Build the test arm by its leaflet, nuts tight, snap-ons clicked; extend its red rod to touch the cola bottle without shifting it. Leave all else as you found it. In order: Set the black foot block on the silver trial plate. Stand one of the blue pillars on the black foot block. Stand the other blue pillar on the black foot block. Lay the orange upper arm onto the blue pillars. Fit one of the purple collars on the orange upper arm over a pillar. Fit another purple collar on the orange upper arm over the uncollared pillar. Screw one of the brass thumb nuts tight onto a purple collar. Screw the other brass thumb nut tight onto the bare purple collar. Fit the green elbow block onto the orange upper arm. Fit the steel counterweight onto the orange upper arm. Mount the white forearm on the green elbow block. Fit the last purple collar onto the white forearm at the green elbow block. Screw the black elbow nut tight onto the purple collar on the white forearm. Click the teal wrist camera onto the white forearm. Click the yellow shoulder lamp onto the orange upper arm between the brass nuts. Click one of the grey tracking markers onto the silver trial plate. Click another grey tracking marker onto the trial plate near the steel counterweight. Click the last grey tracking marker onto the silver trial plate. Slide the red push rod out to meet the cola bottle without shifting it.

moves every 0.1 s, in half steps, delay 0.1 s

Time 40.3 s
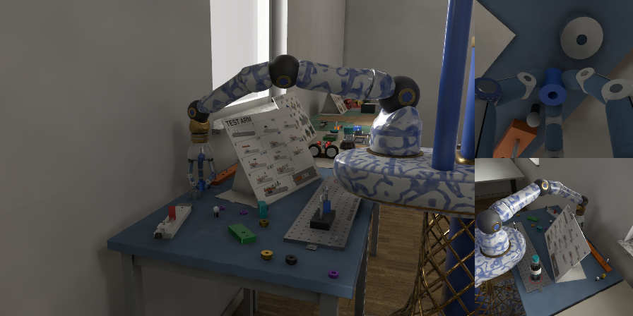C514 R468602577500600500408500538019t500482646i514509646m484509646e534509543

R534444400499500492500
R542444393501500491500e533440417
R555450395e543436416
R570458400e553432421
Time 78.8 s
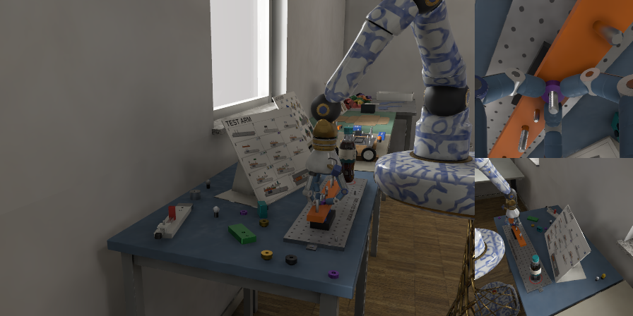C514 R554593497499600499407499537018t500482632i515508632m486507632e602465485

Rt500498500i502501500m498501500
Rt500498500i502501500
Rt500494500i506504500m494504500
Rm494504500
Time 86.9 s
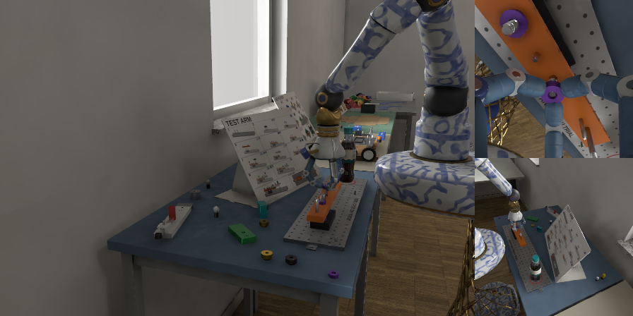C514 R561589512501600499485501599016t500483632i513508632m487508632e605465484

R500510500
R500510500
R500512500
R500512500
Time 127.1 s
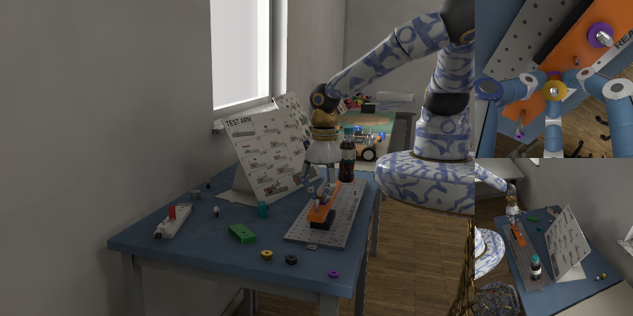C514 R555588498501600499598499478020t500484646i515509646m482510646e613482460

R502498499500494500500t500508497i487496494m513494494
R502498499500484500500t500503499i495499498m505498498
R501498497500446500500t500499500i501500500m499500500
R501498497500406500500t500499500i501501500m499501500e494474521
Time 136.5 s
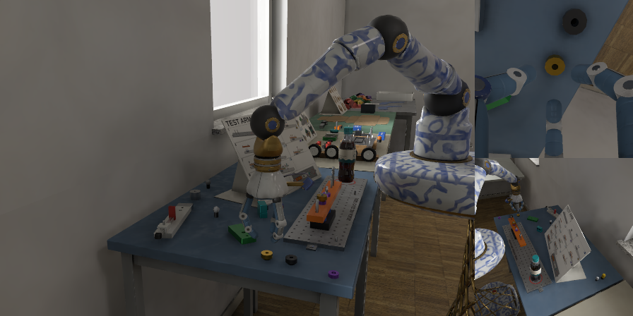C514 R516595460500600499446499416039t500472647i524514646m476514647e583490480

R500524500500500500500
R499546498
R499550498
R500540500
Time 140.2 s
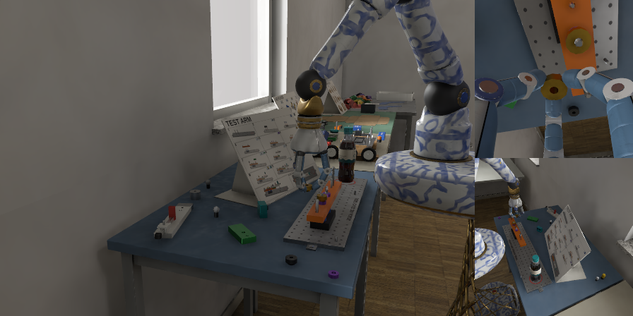C514 R548579499498600499553500415020t500483647i515509646m484509647e601455510

R564498578502418499500
R553492556502416499500e532480538
R534500533501438497500
R518512515501466497500
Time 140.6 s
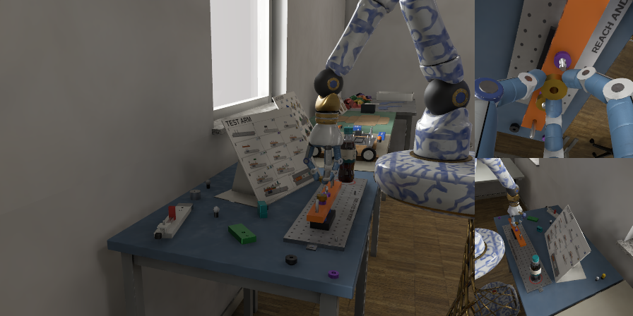C514 R559579512498600499590501456020t500483647i515509646m484509647e607451519

R506510504502486499500
hold
hold
hold
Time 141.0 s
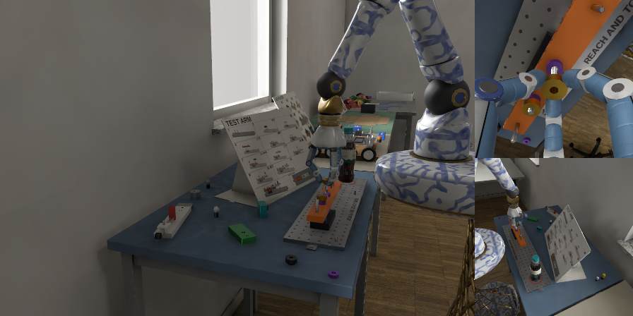C514 R560580512498600500593501462020t500483647i515509646m484509647e607451519

hold
hold
R501502502499500498500
R501506502497498499500
R501506502
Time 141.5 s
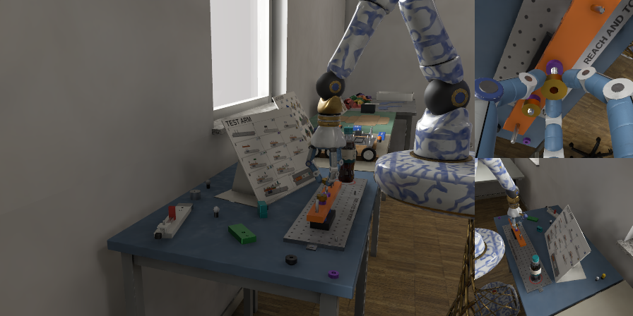C514 R560580512499600499593501462020t500483647i515509646m484509647e606451519

R500506500
R500506500
R500506500
R503506501
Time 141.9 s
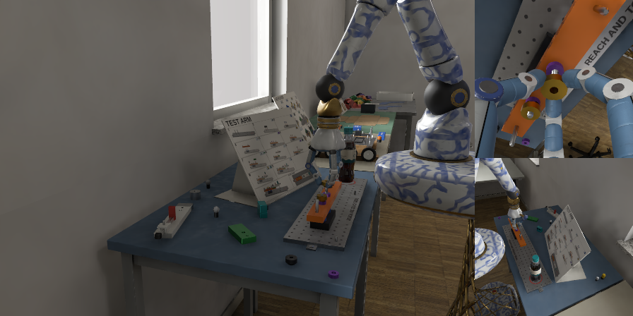C514 R560582512499600499593500463020t500483647i515509646m484509647e605452520

R500508500
R500510500
R500510500
R500510500
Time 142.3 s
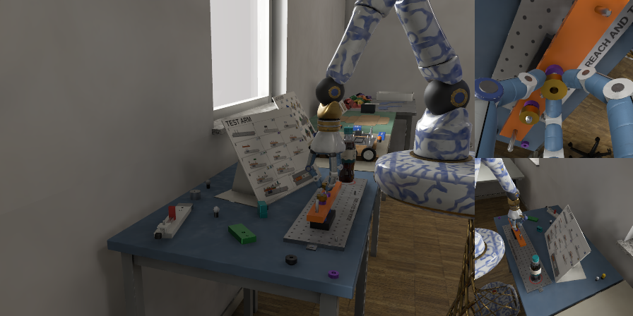C514 R560584512499600499593500463020t500483647i515509646m484509647e603452520

R500508500
R500504500
R500504500
R500504500
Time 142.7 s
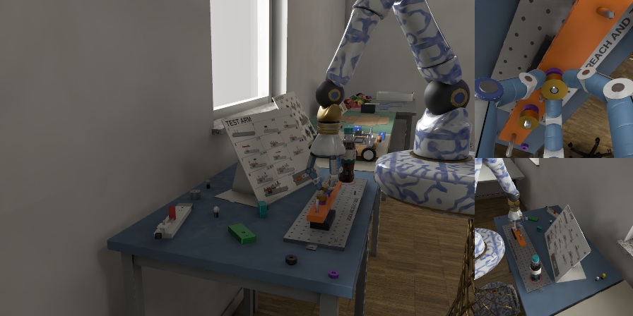C514 R560585512499600499593500463020t500483646i516509646m484509647e602453519

R500500500
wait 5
R500500500499550498500
R500500500501600497500t499512494i486493493m517491491
R501500497502616499500t499512494i485493492
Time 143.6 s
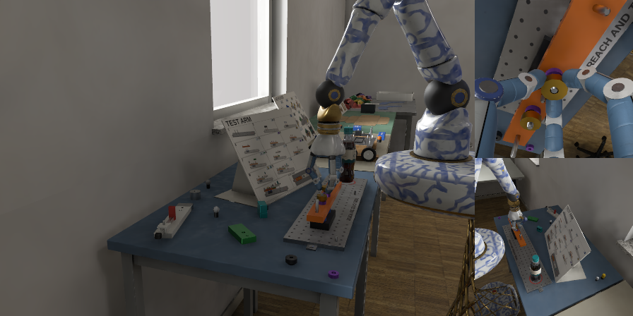C514 R560585513499600498586500449020t500483646i516509646m484510646e602453519

R502498499502616499500t499512494m517490490
R500498500502616499500t499512494m516489491e505502465
R499498498500616500500
R501498497500616500500
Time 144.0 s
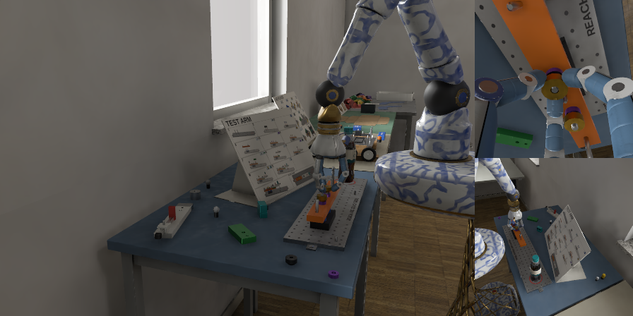C514 R560586512500600500504500400020t500483646i516508646m485510646e603454510

R500498500500616500500e507506464
R499498498500616500500
R499498498500616500500
R500498500499616498500
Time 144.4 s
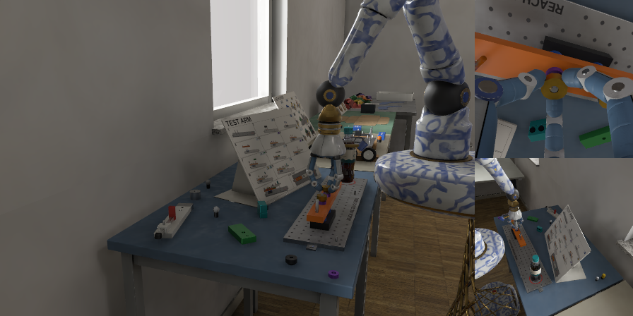C514 R561586512500600499432499426020t500482646i516508646m484510646e604455504

R499498498500616500500t499513494i484495492
R499498498502616499500e507514458
R500498500500614500500
R499500498500614500500e507516458
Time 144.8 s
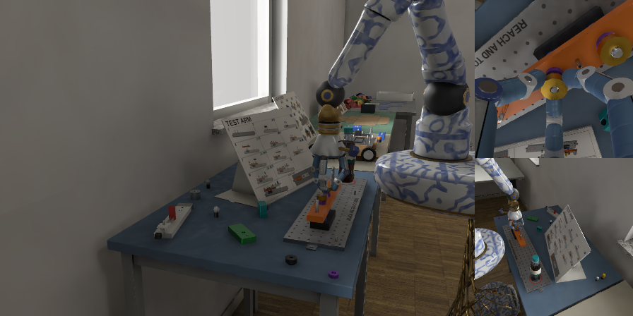C514 R561586512501600499400501506020t500483646i516509646m484510646e605457497

R500498500500616500500
R500498500502616499500
R500500500502616499500e507524453
R500498500500616500500
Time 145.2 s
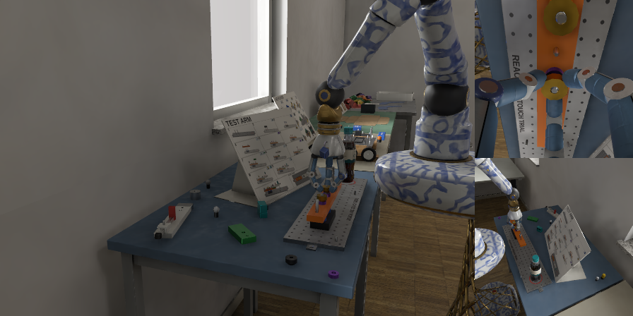C514 R561586512501600499451501587020t500483646i516509646m484510647e607462485

R500498500500616500500
R500500500500616500500e505530454
R500498500502616499500
R500498500502616499500
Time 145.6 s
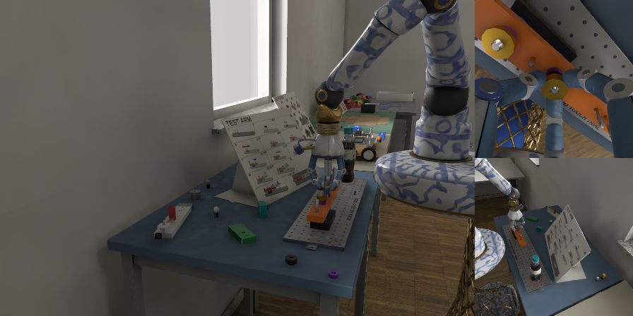C514 R561586512501600498527501596020t500483646i516509646m484510647e607467478

R501500502501616502500e506534460
R501498502501616502500
R501498502502614499500
R503500501499602498500t499511495m516488490e503534472
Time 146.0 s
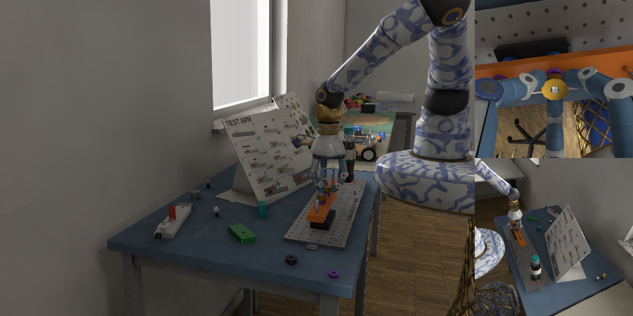C514 R561586512501600499592500540020t500483646i516509646m484510647e609474469

R502498499500584500500
R502498499500550500500
Rt499512494i484495492m517488489
R500498500500502500500
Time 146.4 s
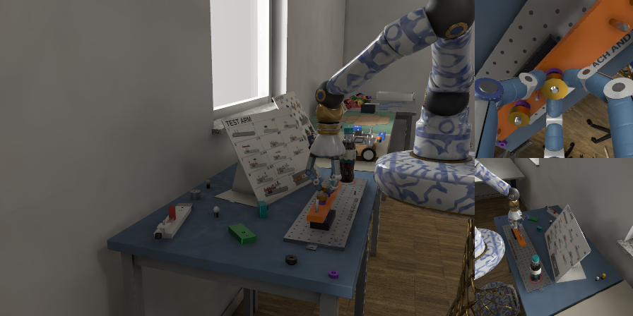C514 R561587512501600499598499480020t500483646i516509646m484510646e609480464

Rt499512494m516488490
Rt499509496i488496494m512491493
R500498500500496500500t500503499i496499498m504497498
R500498500500484500500t500499500i501500500m499500500
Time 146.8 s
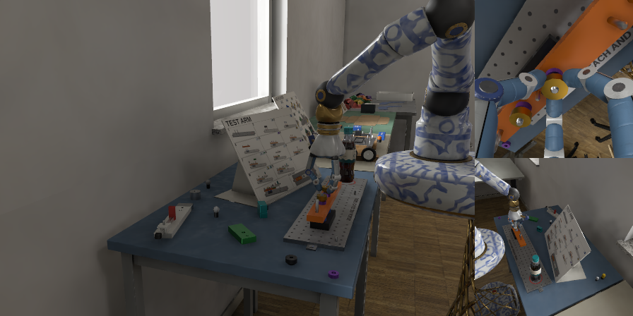C514 R561587512501600499598499480021t500483646i516509646m484510647e609480464

R502498499500446500500t500499500i501500500m499501500
R502500499500408500500t500498500i501501500m499501500e497474522
R500500500500390500500t500498500i502501500m499501500
R499500498500388500500t500497500i503502500m498502500
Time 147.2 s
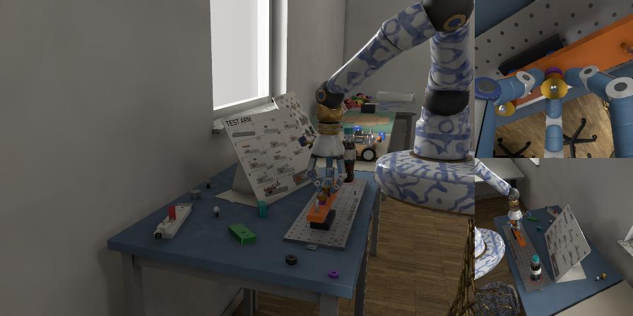C514 R561587512501600499592499539026t500480647i518511646m482511647e609474469

R500498500500386500500e496470533
R500498500500386500500i501500500
R500500500500388500500m499500500
R502500499498388501500
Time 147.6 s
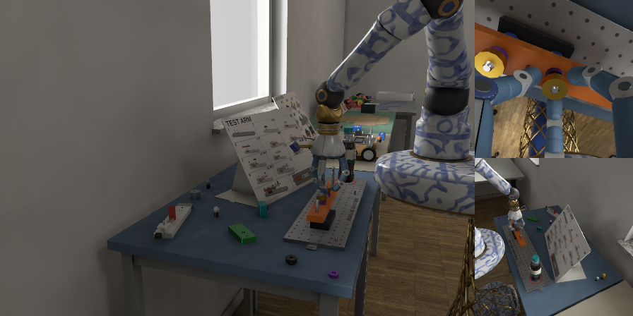C514 R561586512501600499530500595030t500477647i520511646m480512647e608467477

R502498499498386501500t500499500e497472541
R500498500500386500500
R500500500500388500500
R501500502500388500500
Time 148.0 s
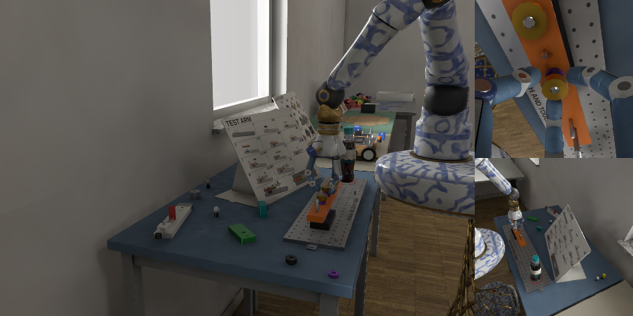C514 R561586511501600499456501590030t500477647i520511646m480512647e607463484

R503498501500386500500e494482540
R502498499500388500500
R500500500500388500500
R501500502499386498500e493488536
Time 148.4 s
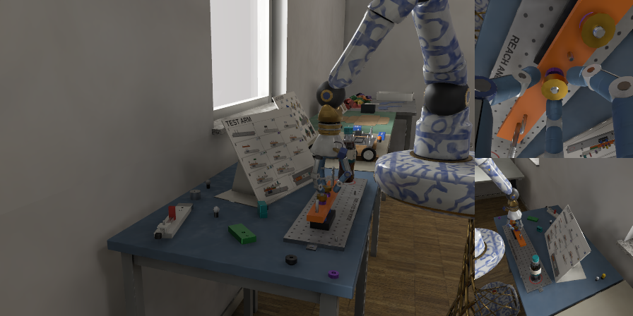C514 R561586512500600500401500514031t500476647i520511646m480512647e605457496

R501498502499386498500
R500498500498388501500
R498500501498388501500
R499500503500388500500e494494527
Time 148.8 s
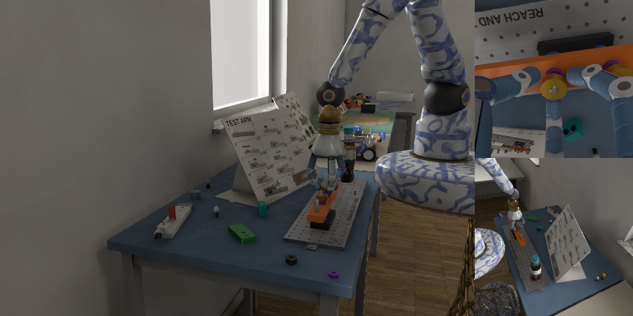C514 R561586512500600499419499441031t500476647i520511646m480512647e604455502

R500500500500388500500
R502500499500386500500
R501498502500388500500
R498498501500388500500e496498527
